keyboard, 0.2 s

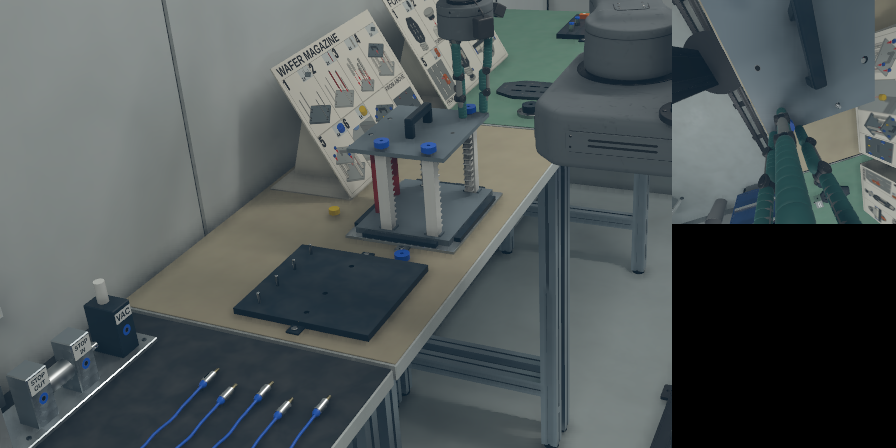R 180 661 1755, 0 100 0, -100 0 9, 35. Base. Camera 841, -5 45 89, 99 10 0

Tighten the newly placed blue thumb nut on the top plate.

> s1 q13
